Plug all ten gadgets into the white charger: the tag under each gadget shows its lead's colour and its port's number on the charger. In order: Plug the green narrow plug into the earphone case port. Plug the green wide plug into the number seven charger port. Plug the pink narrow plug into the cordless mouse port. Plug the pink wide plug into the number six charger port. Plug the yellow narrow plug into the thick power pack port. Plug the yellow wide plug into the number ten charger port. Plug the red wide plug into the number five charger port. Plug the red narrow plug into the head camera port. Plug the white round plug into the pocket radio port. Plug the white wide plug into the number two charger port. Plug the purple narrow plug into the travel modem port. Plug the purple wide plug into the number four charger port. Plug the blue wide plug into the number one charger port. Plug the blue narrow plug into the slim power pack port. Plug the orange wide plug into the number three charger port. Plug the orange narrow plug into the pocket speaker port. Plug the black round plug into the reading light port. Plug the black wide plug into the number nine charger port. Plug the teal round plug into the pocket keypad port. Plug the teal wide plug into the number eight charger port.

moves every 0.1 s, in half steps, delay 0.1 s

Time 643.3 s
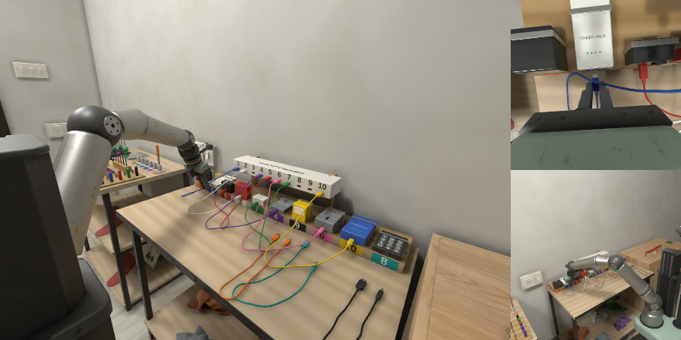C518 R449593478525593528576500435012e412517377

hold
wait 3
R504500503502498500500
R509498506
R511498508
R510500510
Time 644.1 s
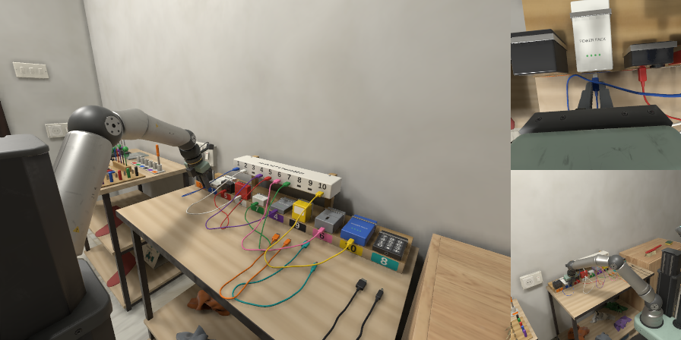C518 R451593479524593529576500435012e413517378

R508500510
R509500508
R510500510502500498500
R513500515505500497500
R515500517507500495500
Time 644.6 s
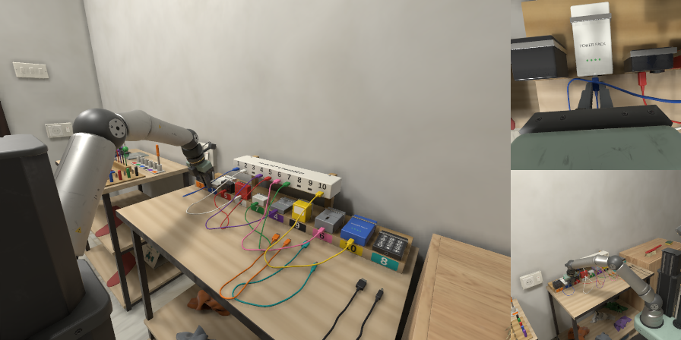C518 R452593481524593528576500435012e414519379

R516500520507498493500
R513500515505498495500
R511500515502500498500
R508500510
R505500505504500499500
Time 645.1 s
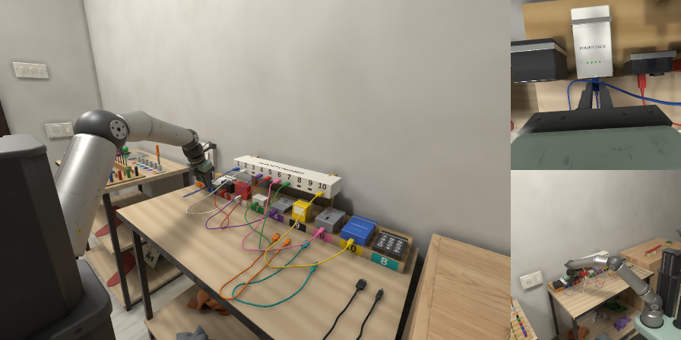C518 R452593481524593528576499435012e414519380

R502500502
R500500500500500500500
R498500500
hold
hold
R498500500500500500511
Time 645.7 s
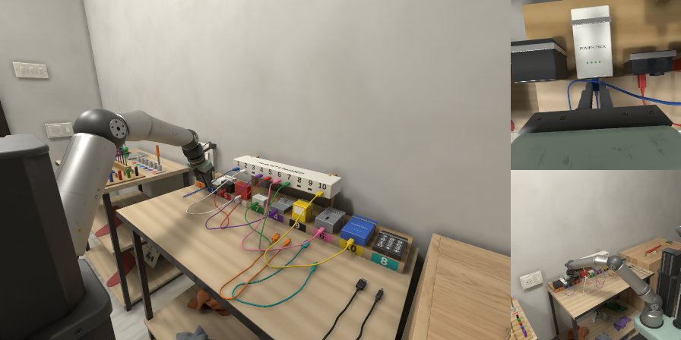C518 R452593481525593529576500435012e414519379

hold
hold
hold
R499490496
R492474488
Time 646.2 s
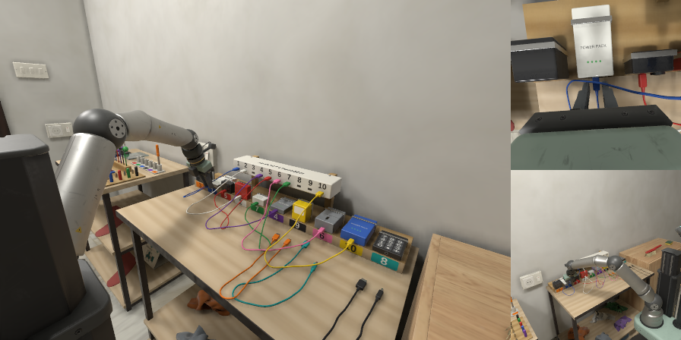C518 R452593481524593529576500435023e414518379

R484456476500500502496
R479444461497500504500
R494446440495502503500
R519462418495502505500
R536478405493502507500
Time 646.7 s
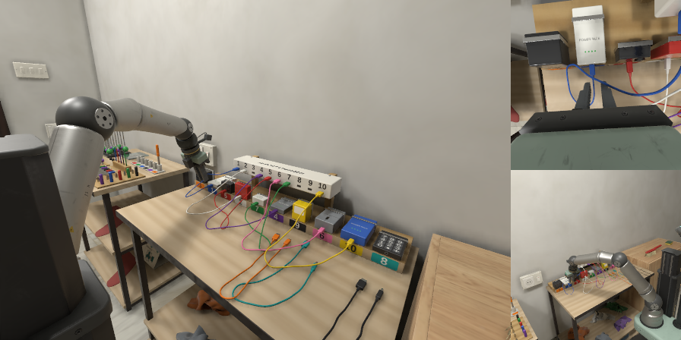C518 R450580470523594527576500435019e413508366

R541486400493502507500
R541494400493504507500
R543500401493504507500
R543508401490502508500
R541512400490502508500
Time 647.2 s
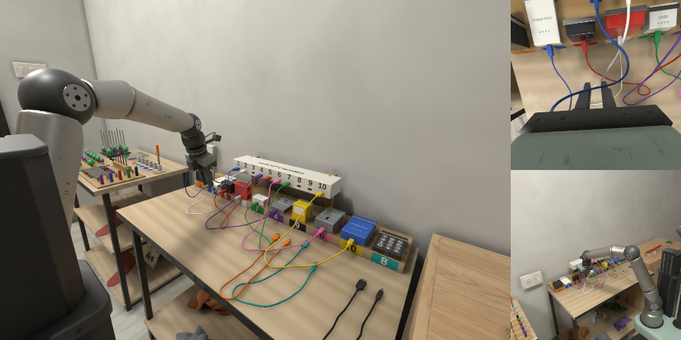C518 R461578442517596520574501433019e417499348

R541516402490504508500
R541516402490504508500
R541514402491504506500
R543514401493502507500
R543514403492502509500
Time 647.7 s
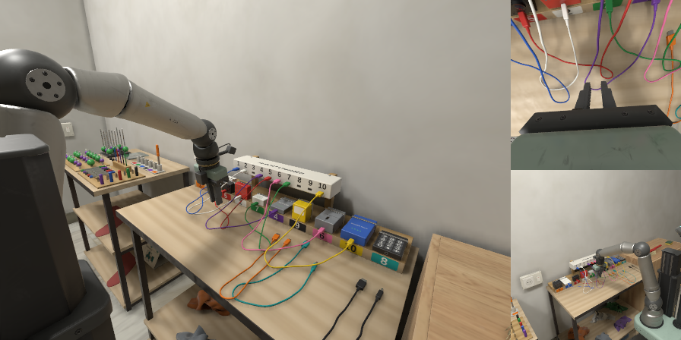C518 R473582414510599512572501431019e420495334

R541514402490504508500
R541516402491504506500
R541516400493502507500
R541518400493502507500
R541520402493502505500
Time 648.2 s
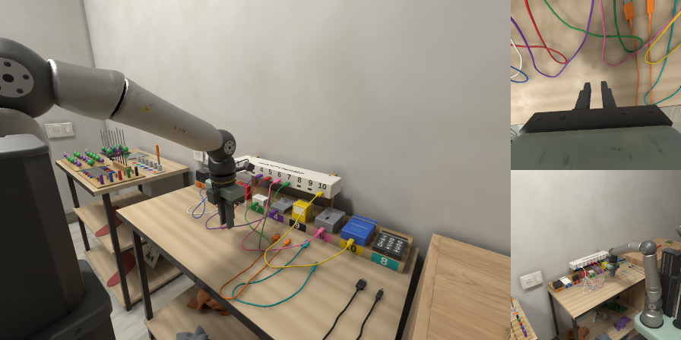C518 R484587386503600505570501429019e421494326

R537522410493502505500
R533524421495502503500
R524524444
R515524468
R507520487498500500500
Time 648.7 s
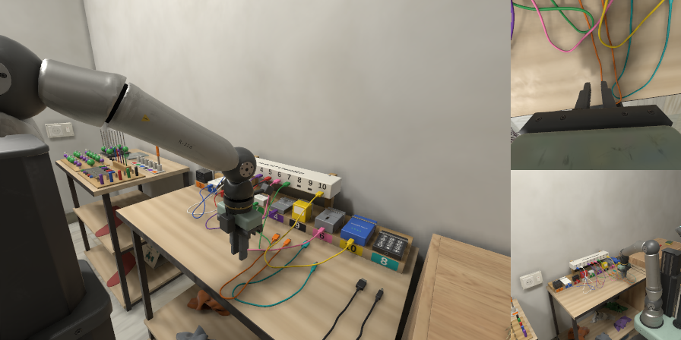C518 R493593366500600501569501428019e423494324

hold
hold
hold
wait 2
R505518503500502500495
R509536506
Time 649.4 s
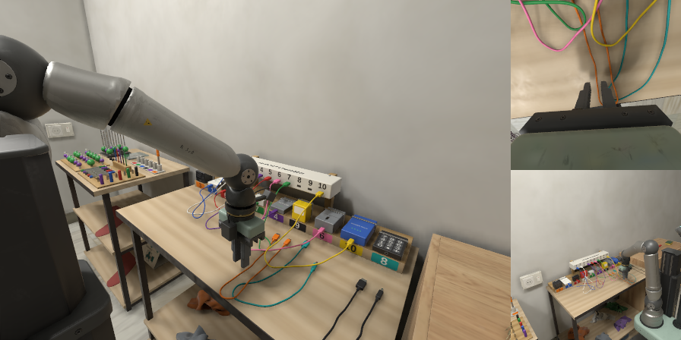C518 R493595365500600500569500428019e424495326

R505540505
R502532500
R502518500
hold
R500504500500500500486
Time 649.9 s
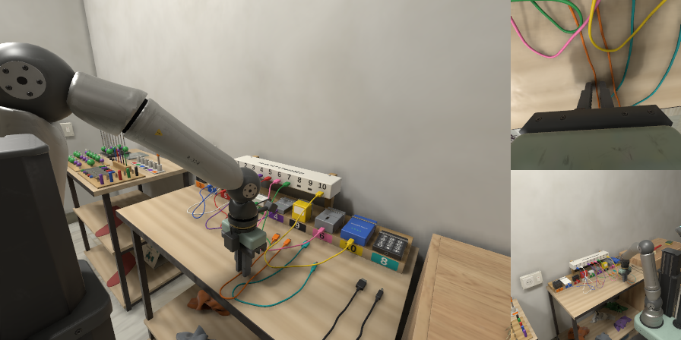C518 R494603366500600500569500427014e426496331

hold
hold
R500504500
R495502495
R485496485
R469494471
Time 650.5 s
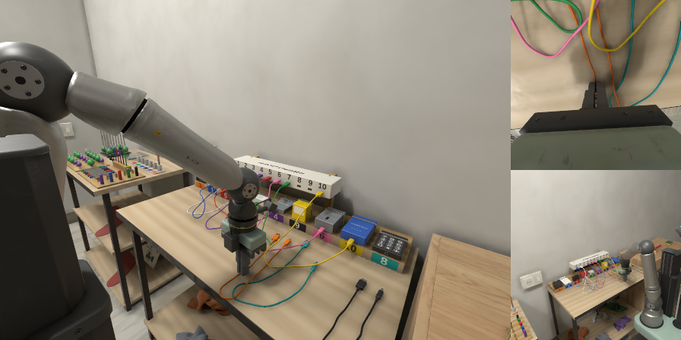C518 R493603364500600500569500427002e425495329

R457494460
R449496453
R447498450
R447500450
R449500451e463502431
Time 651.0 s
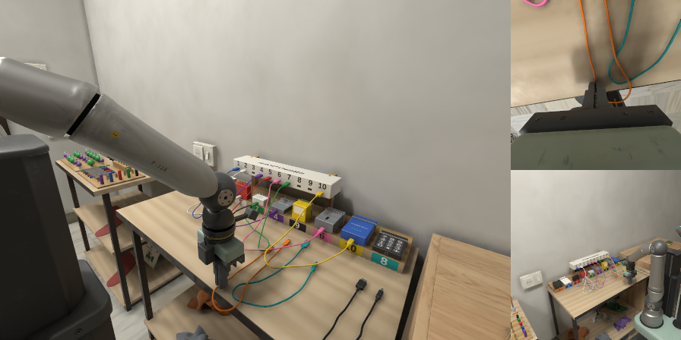C518 R479602352500600501569500427002e417493309

R456498456
R466498466
R479500481
R491500494
hold
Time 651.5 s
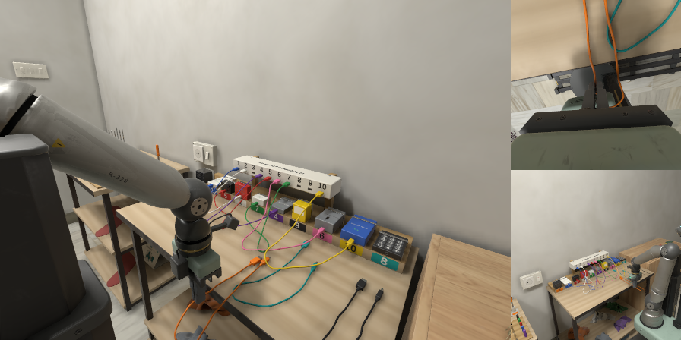C518 R472602344500600500569500427002e411495298

hold
hold
R500500500500500500516
hold
hold
hold
